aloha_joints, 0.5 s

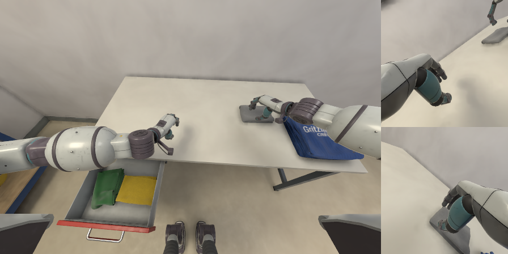R joints 63 79 -70 114 40 -24 43, 645 -374 934, 25 12 -96, 91 30 27, 46, tips 21 25 153, 30 91 154, 6 91 155. L joints 69 58 -90 136 -4 -64 83, 533 91 923, 33 -13 -93, -90 27 -36, 46, tips 21 -24 153, 30 -91 155, 6 -91 154. Torso joints 525. Base. Head 0 55. Camera 153 0 1489, 57 0 -82, 0 -100 0
[1.204, 1.007, -1.573, 2.382, -0.074, -1.110, 1.446, 0.39, 0.021, -0.024, 0.153, 0.030, -0.091, 0.155, 0.006, -0.091, 0.154, 1.094, 1.384, -1.229, 1.997, 0.690, -0.418, 0.756, 0.39, 0.021, 0.025, 0.153, 0.030, 0.091, 0.154, 0.006, 0.091, 0.155, 0.525, 0.000, 0.000, 0.000, 0.001, 0.959]

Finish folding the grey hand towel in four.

[1.264, 0.768, -1.561, 2.265, 0.020, -1.211, 1.413, 0.39, 0.021, -0.024, 0.153, 0.030, -0.091, 0.155, 0.006, -0.091, 0.154, 1.120, 1.409, -1.248, 1.944, 0.787, -0.397, 0.681, 0.38, 0.021, 0.024, 0.153, 0.030, 0.091, 0.154, 0.006, 0.091, 0.155, 0.524, 0.000, 0.000, 0.000, 0.001, 0.958]
